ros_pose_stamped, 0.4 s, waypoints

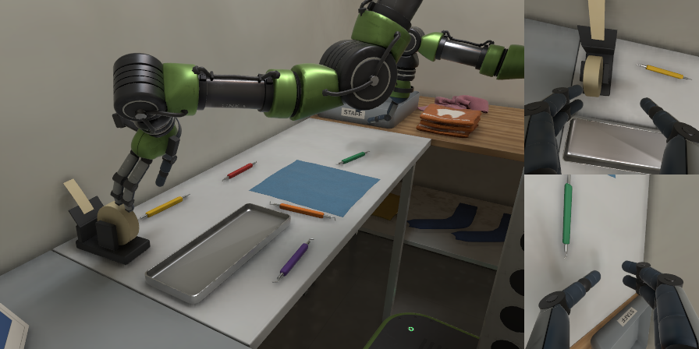R 396 -172 119, 66 10 -75, 74 11 67, 30, tips 0 -24 146, 12 23 147, -12 23 147. L 475 591 124, 35 6 -94, 20 -98 1, 81, tips 0 50 145, 12 -48 146, -12 -48 146. Base. Camera -139 1041 470, 56 -73 -39, -79 -61 1
right_pose: {position: {x: 0.3956, y: -0.1718, z: 0.1189}, orientation: {x: 0.611, y: 0.707, z: 0.271, w: 0.231}}
right_gripper: {position: 0.0298}
right_thumb: {thumb_x: 0.0000, thumb_y: -0.0241, thumb_z: 0.1456}
right_index: {index_x: 0.0115, index_y: 0.0228, index_z: 0.1466}
right_middle: {middle_x: -0.0115, middle_y: 0.0228, middle_z: 0.1466}
left_pose: {position: {x: 0.4754, y: 0.5908, z: 0.1237}, orientation: {x: -0.979, y: -0.099, z: -0.179, w: 0.015}}
left_gripper: {position: 0.0807}
left_thumb: {thumb_x: 0.0000, thumb_y: 0.0496, thumb_z: 0.1449}
left_index: {index_x: 0.0115, index_y: -0.0481, index_z: 0.1465}
left_middle: {middle_x: -0.0115, middle_y: -0.0481, middle_z: 0.1465}
base: {forward: 0.0000, left: 0.0000, turn_left: 0.000}

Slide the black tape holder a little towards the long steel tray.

right_pose: {position: {x: 0.3932, y: -0.1537, z: 0.1082}, orientation: {x: 0.350, y: 0.886, z: 0.192, w: 0.236}}
right_gripper: {position: 0.0299}
right_thumb: {thumb_x: 0.0000, thumb_y: -0.0238, thumb_z: 0.1457}
right_index: {index_x: 0.0115, index_y: 0.0226, index_z: 0.1470}
right_middle: {middle_x: -0.0115, middle_y: 0.0226, middle_z: 0.1470}
left_pose: {position: {x: 0.4823, y: 0.6300, z: 0.1212}, orientation: {x: -0.977, y: -0.098, z: -0.189, w: 0.019}}
left_gripper: {position: 0.0808}
left_thumb: {thumb_x: 0.0000, thumb_y: 0.0497, thumb_z: 0.1449}
left_index: {index_x: 0.0115, index_y: -0.0482, index_z: 0.1464}
left_middle: {middle_x: -0.0115, middle_y: -0.0482, middle_z: 0.1464}
base: {forward: 0.0001, left: -0.0001, turn_left: 0.000}
